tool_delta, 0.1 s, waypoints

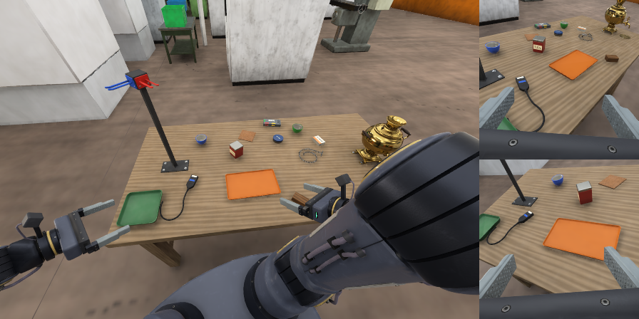R 186 493 297, -57 50 65, 80 17 57, 110. L -363 492 220, 66 35 67, 72 -4 -69, 110. Base. Camera 764, 0 74 67, 100 0 0

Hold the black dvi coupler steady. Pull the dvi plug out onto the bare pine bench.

R500501500500500500500 L500500501500500500500 B503483528
